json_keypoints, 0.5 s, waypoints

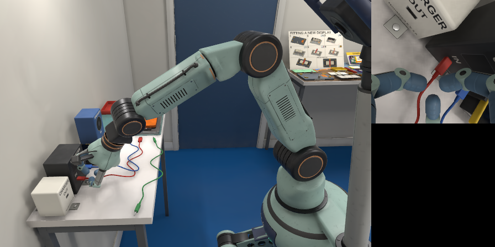R 618 37 48, 57 -12 -82, 23 -93 30, 18, tips 0 -17 133, 14 8 132, -16 9 133. Base. Camera 352 607 516, -3 -88 -47, -100 4 -2
{"arm": {"points": [549.8, 51.9, 145.7, 613.2, 54.9, 42.2, 622.0, 19.9, 53.5], "thumb": [0.0, -16.7, 132.5], "index": [14.0, 8.1, 132.4], "middle": [-15.5, 8.8, 132.8]}, "base": [0.0, 0.0, 0.000]}

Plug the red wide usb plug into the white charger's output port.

{"arm": {"points": [507.3, 11.0, 181.6, 561.4, -5.8, 74.1, 556.6, -41.8, 84.0], "thumb": [0.0, -17.0, 132.8], "index": [14.1, 8.0, 132.5], "middle": [-14.8, 8.6, 132.8]}}
